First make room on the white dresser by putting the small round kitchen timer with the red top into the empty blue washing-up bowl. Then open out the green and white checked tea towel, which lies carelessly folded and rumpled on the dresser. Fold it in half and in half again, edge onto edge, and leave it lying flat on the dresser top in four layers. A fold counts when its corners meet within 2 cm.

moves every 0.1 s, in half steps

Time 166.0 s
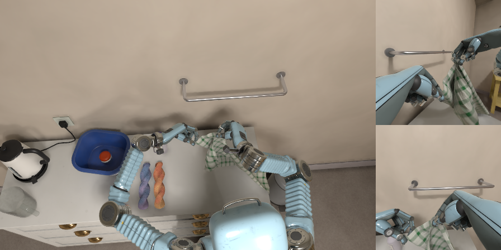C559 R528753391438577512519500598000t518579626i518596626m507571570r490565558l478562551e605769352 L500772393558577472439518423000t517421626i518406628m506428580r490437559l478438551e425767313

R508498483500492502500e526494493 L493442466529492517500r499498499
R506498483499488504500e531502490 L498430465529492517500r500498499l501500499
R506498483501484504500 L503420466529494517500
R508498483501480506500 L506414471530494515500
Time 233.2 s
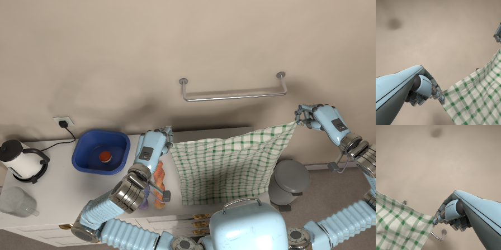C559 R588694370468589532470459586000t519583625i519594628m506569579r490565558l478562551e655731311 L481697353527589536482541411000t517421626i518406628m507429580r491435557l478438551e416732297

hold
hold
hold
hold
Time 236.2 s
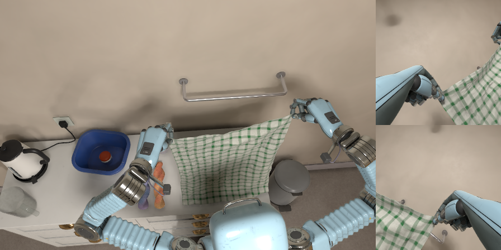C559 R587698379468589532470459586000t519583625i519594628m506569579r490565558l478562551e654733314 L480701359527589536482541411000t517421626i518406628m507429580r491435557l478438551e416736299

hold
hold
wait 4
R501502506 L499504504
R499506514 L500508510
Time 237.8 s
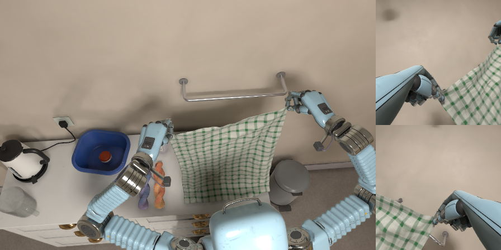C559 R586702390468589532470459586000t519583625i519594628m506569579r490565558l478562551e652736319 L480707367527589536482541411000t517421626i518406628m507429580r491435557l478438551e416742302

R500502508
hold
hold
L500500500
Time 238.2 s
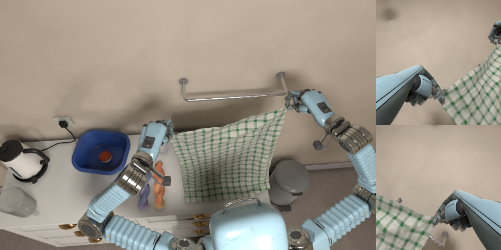C559 R586702391468589532470459586000t519583625i519594628m506569579r490565558l478562551e652736319 L480708367527589536482541411000t517421626i518406628m507429580r491435557l478438551e416742302

L500500500
hold
hold
hold
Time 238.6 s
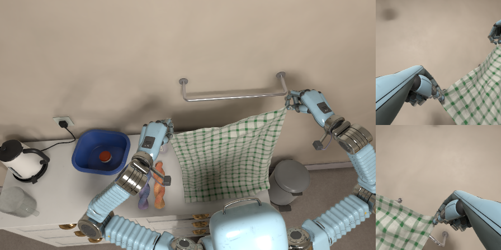C559 R586702391468589532470459586000t519583625i519594628m506569579r490565558l478562551e652736319 L480708367527589536482541411000t517421626i518406628m507429580r491435557l478438551e416742302

hold
hold
hold
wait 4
R494502501 L491498504
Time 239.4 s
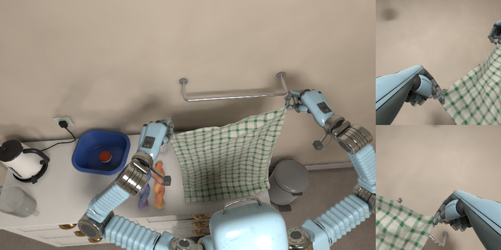C559 R585702391468589532470459586000t519583625i519594628m506569579r490565558l478562551e652736319 L480708368527589536482541411000t517421626i518406628m507429580r491435557l478438551e416742302

R485502501 L484498509
R480504500 L477500511e501514504
R478504499 L475498511e500514502
R477504501 L475498513e502508502
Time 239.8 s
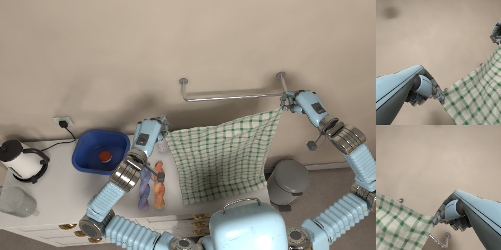C559 R581703391469589532470459586000t519583625i519594628m506569579r490565558l478562551e651736321 L474707370527589536482541411000t517421626i518406628m507429580r491435557l478438551e416745302

R478504499 L475498511
R480504500 L477498511
R484504500 L480498508
R490502500 L489498504
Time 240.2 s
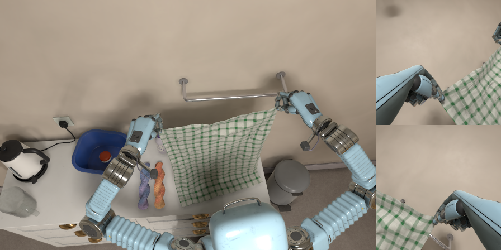C559 R577704392469589532470459586000t519583625i519594628m506569579r490565558l478562551e649735323 L470707372527589536482541411000t517421626i518406628m507429580r491435557l478438551e416746302

hold
hold
hold
L500500500
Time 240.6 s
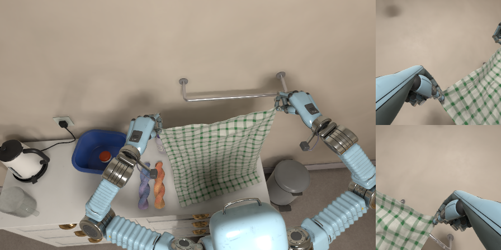C559 R577704392468589532470459586000t519583625i519594628m506569579r490565558l478562551e649735323 L470707372527589536482541411000t517421626i518406628m507429580r491435557l478438551e416746302

hold
hold
hold
hold
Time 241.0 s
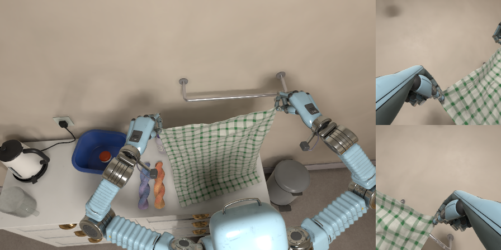C559 R577704392468589532470459586000t519583625i519594628m506569579r490565558l478562551e649735323 L470707373527589536482541411000t517421626i518406628m507429580r491435557l478438551e416746302

hold
hold
hold
hold
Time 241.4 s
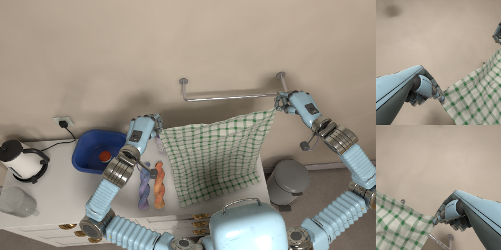C559 R577704392468589532470459586000t519583625i519594628m506569579r490565558l478562551e649735323 L470707373527589536482541411000t517421626i518406628m507429580r491435557l478438551e416746302

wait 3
R505500495 L504500499
R510502490 L510502500
R513504487 L512502501
R515506487 L513502499
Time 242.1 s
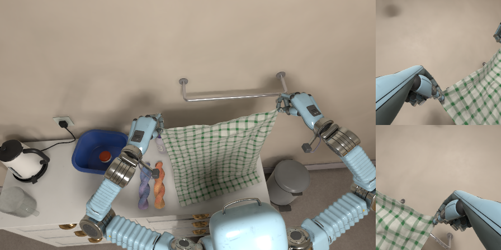C559 R578705390468589532470459586000t519583625i519594628m506569579r490565558l478562551e651736321 L471708373527589536482541411000t517421626i518406628m507429580r491435557l478438551e417746303

R515506487 L512504501
R515504489 L514504501
R513504488 L514504501
R513506487 L512504501
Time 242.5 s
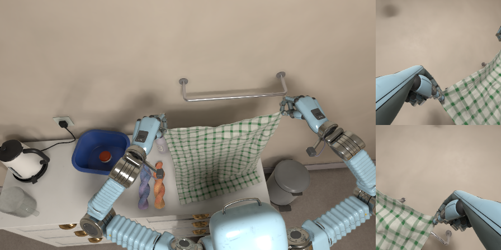C559 R582706387468589532470459586000t519583625i519594628m506569579r490565558l478562551e653738318 L474709373527589536482541411000t517421626i518406628m507429580r491435557l478438551e417746303

R515506487 L513504499
R515504487 L515502499
R515504487 L514502501
R515506487 L512502501
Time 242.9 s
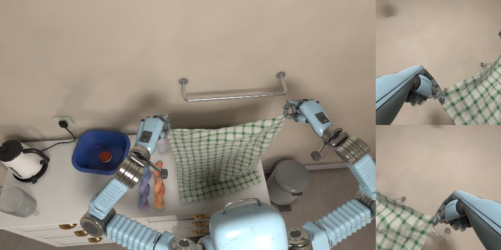C559 R584707385468589532470459586000t519583625i519594628m506569579r490565558l478562551e654740315 L477709373527589536482541411000t517421626i518406628m507429580r491435557l478438551e417745304

R513506488 L510504500
R510504490 L510504500
R506502493
hold
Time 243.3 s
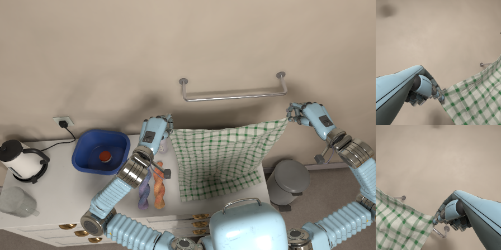C559 R587708383468589532470459586000t519583625i519594628m506569579r490565558l478562551e655742313 L479710373527589536482541411000t517421626i518406628m507429580r491435557l478438551e417745304

R500500500
hold
hold
hold
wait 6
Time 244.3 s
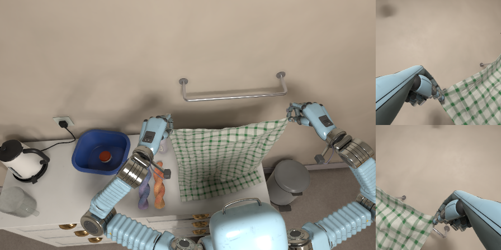C559 R587708383468589532470459586000t519583625i519594628m506569579r490565558l478562551e655742313 L479710373527589536482541411000t517421626i518406628m507429580r491435557l478438551e417745304

R499490494 L500490492
R499478487 L500478484
R499464477 L498462473
R498454473 L497452467
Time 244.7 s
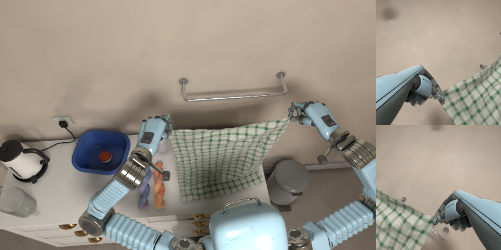C559 R587703380468589532470459586000t519583625i519594628m506569579r490565558l478562551e655738313 L479704369527589536482541411000t517421626i518406628m507429580r491435557l478438551e417741304

R496450471 L498446465
R497450469 L498446465
R497450469 L498448463
R497452469 L498450461
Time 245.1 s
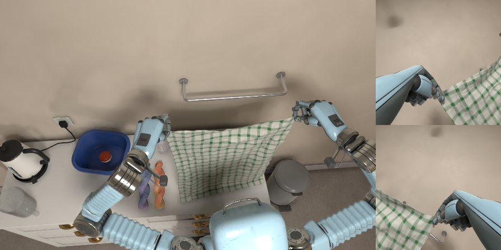C559 R586692373469590532470459586000t519583625i519594628m506569579r490565558l478562551e655728310 L478693361527589536482541411000t517421626i518406628m507429580r491435557l478438551e417731301

R500462463 L497460456
R500472455500498500500 L500472455
R503484449498498500500 L502482453498502500500
R504492446498498500500 L504492454e500488490
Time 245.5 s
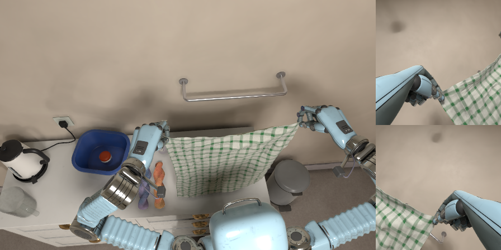C559 R586687363468590531469459586000t519583625i519594628m506569579r490565558l478562551e655723307 L478687352527590535482541410000t517421626i518406628m507429580r491435557l478438551e417725297

R504498446498498500500 L502496453498502502500e500492492
R504498446 L504498454498502502500
R504498446497498497500 L504498454
R504498444 L502498453498502500500
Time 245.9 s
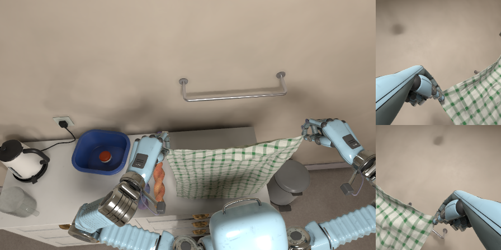C559 R587686351469590530468461586000t519583625i519594628m506569579r490565558l478562551e656723304 L479687341527590534481540410000t517421626i518406628m507429580r491435557l478438551e417724295

R504498444498498500500 L502498451498502502500
R504498446498498500500 L502498453496502501500
R504498446497498497500 L504496454
R504496444 L504496452498502502500
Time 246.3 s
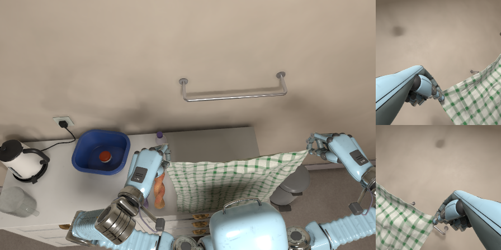C559 R588686339469591528467462586000t519583625i519594628m506569579r490565558l478562551e656722302 L480686331527591532479538410000t517421626i518406628m507429580r491435557l478438551e416721291

R504496444498498500500 L502498451498502502500
R503500447496496499500 L502500455
R504508456 L502506464498502500500
R503516466 L502516472e497506487
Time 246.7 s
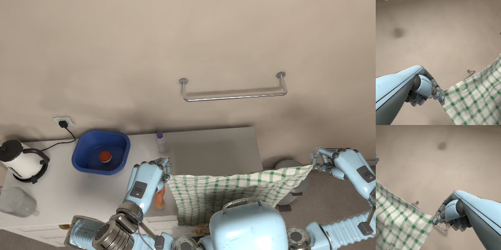C559 R589687328469591527466463586000t519583625i519594628m506569579r490565558l478562551e656721300 L481687322527591531478537410000t517421626i518406628m507429580r491435557l478438551e416720288

R500526482 L501526484e495516497
R499534494 L499532494e495522511
R500538502e501526523 L500536502e495530513
R502536502e504528511 L500536502e495528505
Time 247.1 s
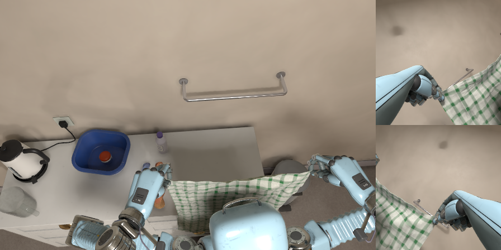C559 R589695327469591527466463586000t519583625i519594628m506569579r490565558l478562551e656725305 L481695321528591531478537410000t517421626i518406628m507429580r491435557l478438551e415725289

R500530498e503524505 L500530498e495522503
R500524498e503520505 L500524498e497518503
R500514500 L500514500e498512502
hold
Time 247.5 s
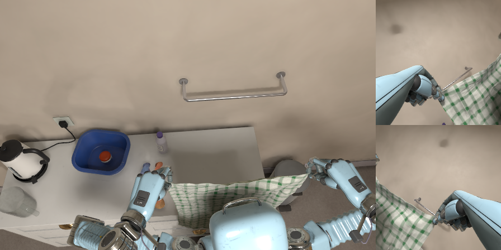C559 R589699326469591526466463586000t519583625i519594628m506569579r490565558l478562551e657730306 L481699320527591531478537410000t517421626i518406628m507429580r491435557l478438551e414729290

R500500500 L500500500498500502500
hold
hold
hold
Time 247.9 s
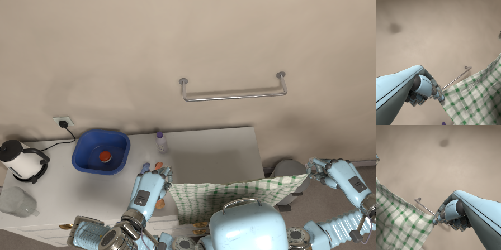C559 R589699326469591526465463586000t519583625i519594628m506569579r490565558l478562551e657730306 L481699320527592530478536409000t517421626i518406628m507429580r491435557l478438551e414729289

hold
hold
hold
hold
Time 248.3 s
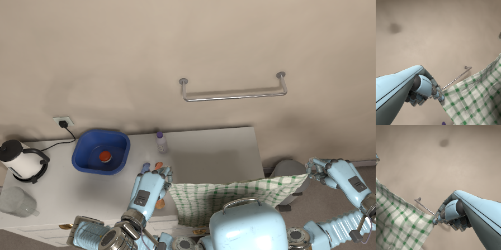C559 R589699326469591526465463586000t519583625i519594628m506569579r490565558l478562551e657730306 L481699320527592530478536409000t517421626i518406628m507429580r491435557l478438551e414729289

hold
hold
hold
hold
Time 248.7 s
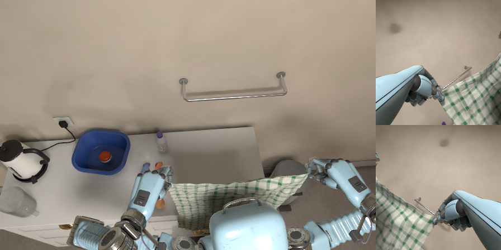C559 R589699326469591526465463586000t519583625i519594628m506569579r490565558l478562551e657730306 L481699320527592530478536409000t517421626i518406628m507429580r491435557l478438551e414729289

hold
hold
hold
hold
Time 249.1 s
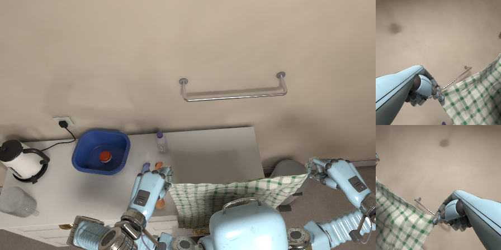C559 R589699326469591526465463586000t519583625i519594628m506569579r490565558l478562551e657730306 L481699320527592530478536409000t517421626i518406628m507429580r491435557l478438551e414729289

hold
hold
hold
hold
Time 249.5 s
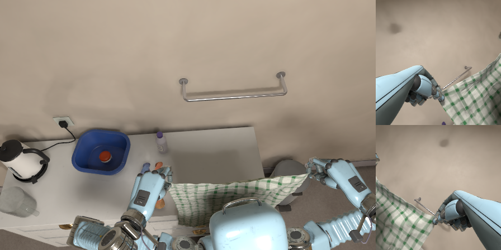C559 R589699326469591526465463586000t519583625i519594628m506569579r490565558l478562551e657730306 L481699320527592530478536409000t517421626i518406628m507429580r491435557l478438551e414729289

hold
hold
hold
hold
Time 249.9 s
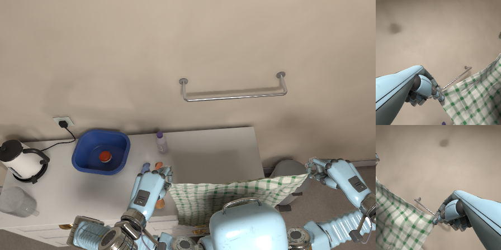C559 R589699326469591526465463586000t519583625i519594628m506569579r490565558l478562551e657730306 L481699320527592530478536409000t517421626i518406628m507429580r491435557l478438551e414729289

hold
hold
hold
hold
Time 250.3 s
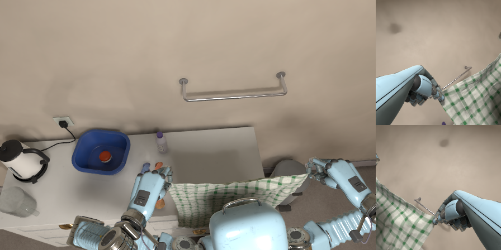C559 R589699326469591526465463586000t519583625i519594628m506569579r490565558l478562551e657730306 L481699320527592530478536409000t517421626i518406628m507429580r491435557l478438551e414729289

hold
hold
hold
hold
hold
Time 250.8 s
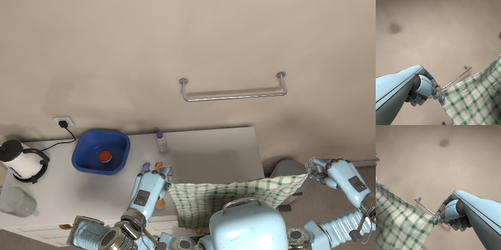C559 R589699326469591526465463586000t519583625i519594628m506569579r490565558l478562551e657730306 L481699320527592530478536409000t517421626i518406628m507429580r491435557l478438551e414729289

R500500510e503506497 L500500510502500498500
R499500524e506510489 L499500524e498512500
R497502540502502500500e503514497 L498504538502498500500e494516490
R495502550504504501500 L496504546
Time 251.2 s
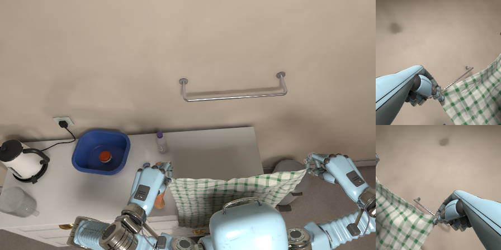C559 R589699330469591526465463586000t519583625i519594628m506569579r490565558l478562551e657732305 L481699324527591531478537410000t517421626i518406628m507429580r491435557l478438551e414731289

R496502554 L495504550504498499500
R496502556503502503500 L495504552505496497500
R496502554503504503500 L497504553504496499500
R497502553504504501500 L497504551
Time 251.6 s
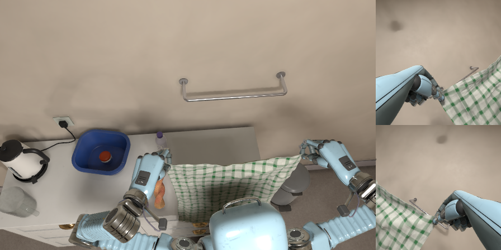C559 R588700344469590529468461586000t519583625i519594628m506569579r490565558l478562551e657735308 L480701337527590534481539410000t517421626i518406628m507429580r491435557l478438551e414734291

R497502551504502501500 L496504548504498499500
R497504551503502503500 L496504546
R496504544 L497504540502498498500
R498502538 L499504534
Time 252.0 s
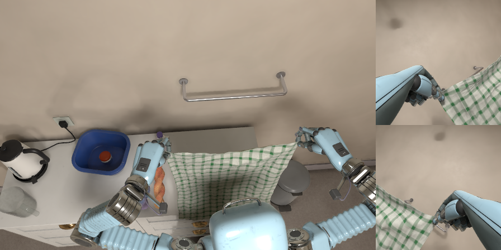C559 R587700355469590531469460586000t519583625i519594628m506569579r490565558l478562551e657737309 L479702347527590535482541411000t517421626i518406628m507429580r491435557l478438551e414737293

R499502534 L497504530
R499502534 L497504532
R497504534 L499504534
R497504534 L499506533
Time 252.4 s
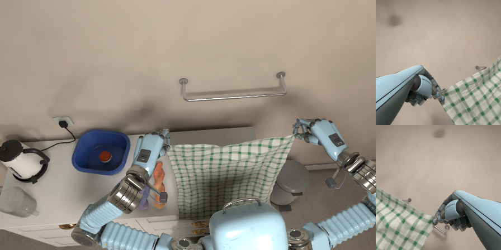C559 R586701363469590531470459586000t519583625i519594628m506569579r490565558l478562551e656737310 L478703355527590535482541410000t517421626i518406628m507429580r491435557l478438551e414738294

R499504534 L497506530
R498502536 L497504532
R496502536 L497504532
R497502534 L497504532
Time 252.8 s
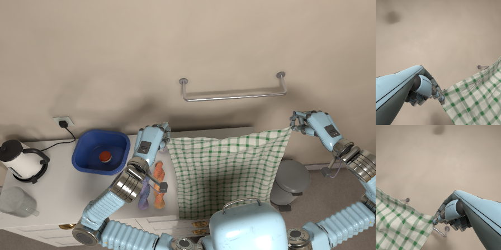C559 R586702371469590531470459586000t519583625i519594628m506569579r490565558l478562551e656737311 L478704362527590535482541410000t517421626i518406628m507429580r491435557l478438551e415738296

R497504530 L498504528
R499502524 L500504520
R501500513 L500502510
hold
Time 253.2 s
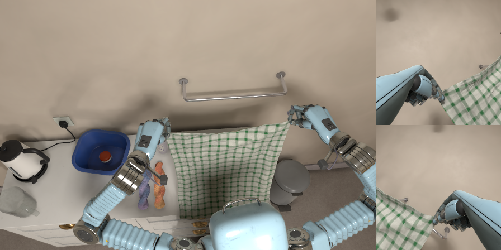C559 R585703376469590531470459586000t519583625i519594628m506569579r490565558l478562551e655737313 L478705367527589535482541411000t517421626i518406628m507429580r491435557l478438551e415739297

hold
hold
R500500500
hold
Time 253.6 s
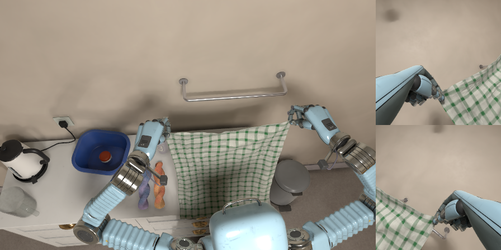C559 R585703376468590531470459586000t519583625i519594628m506569579r490565558l478562551e655737313 L477705367527589536482541411000t517421626i518406628m507429580r491435557l478438551e415739297

hold
hold
hold
hold
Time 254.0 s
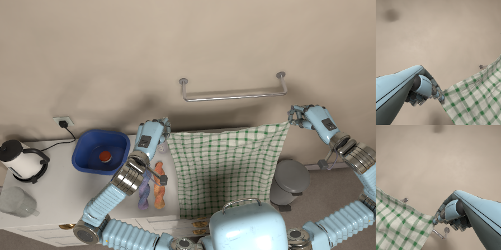C559 R585703376468590531470459586000t519583625i519594628m506569579r490565558l478562551e655737313 L477705367527589536482541411000t517421626i518406628m507429580r491435557l478438551e415739297

hold
L500498500
hold
hold
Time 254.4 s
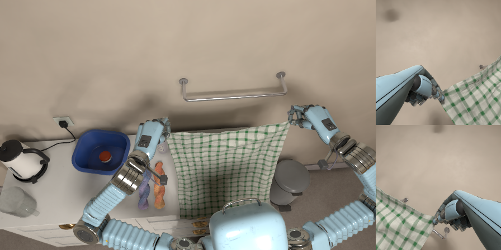C559 R585703376468590531470459586000t519583625i519594628m506569579r490565558l478562551e655737313 L477705367527589536482541411000t517421626i518406628m507429580r491435557l478438551e415739297

hold
hold
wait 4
R498506508 L500508508
R498516518 L498516520
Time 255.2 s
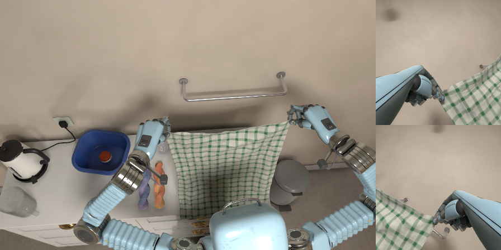C559 R585703377468589532470459586000t519583625i519594628m506569579r490565558l478562551e655737313 L477706368527589536482541411000t517421626i518406628m507429580r491435557l478438551e415739297

R497528534 L497526534
R496536544 L496534546
R498538547 L497538551
R498538547 L497538551
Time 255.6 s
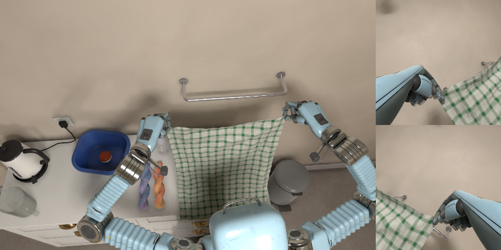C559 R585711387468590531470459586000t519583625i519594628m506569579r490565558l478562551e654743316 L477713378527590535482541411000t517421626i518406628m507429580r491435557l478438551e416744300

R496538546 L498538549
R496538546 L498536549
R498538549 L496536548
R498538547e488530518 L496538548
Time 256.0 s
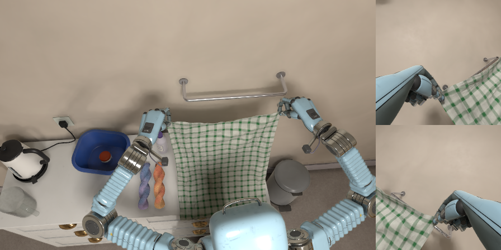C559 R584720397469590531470459586000t519583625i519594628m506569579r490565558l478562551e652748319 L476722389527589535482541411000t517421626i518406628m507429580r491435557l478438551e417750303

R497536542506502499500e489534514 L496536544504498501500
R496534538511504498500e490536510 L497532540510496502500
R497532534513504499500e490536506 L498530538514496503500
R497530534515504499500 L498532536513496505500
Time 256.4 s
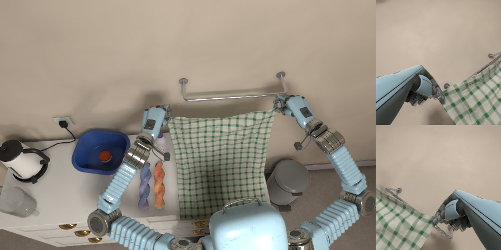C559 R583727406470587538471453584000t519583625i519594628m506569579r490565558l478562551e650756321 L475729398525587542483547413000t517421626i518406628m507429580r491435557l478438551e419757306

R496530536515504497500 L498532536513496505500
R497530534515504497500 L500532537516494503500
R497530534515504497500 L498530536516494503500
R497530534515506499500 L499530534515496505500
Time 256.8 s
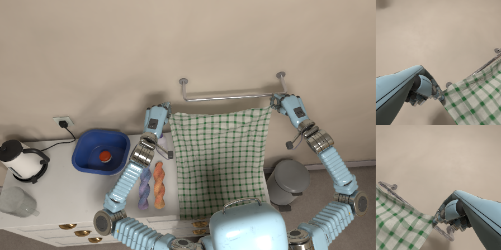C559 R583734415473583549472445579000t519583625i519594628m506569579r490565558l478562551e648764322 L475736407520583552484555418000t517421626i518406628m507429580r491435557l478438551e422765307

R497528534515506499500 L499528534513496505500
R497524530515504499500 L499526533514496503500
R500512520511502498500 L499514522
R499500512 L500500510504498501500
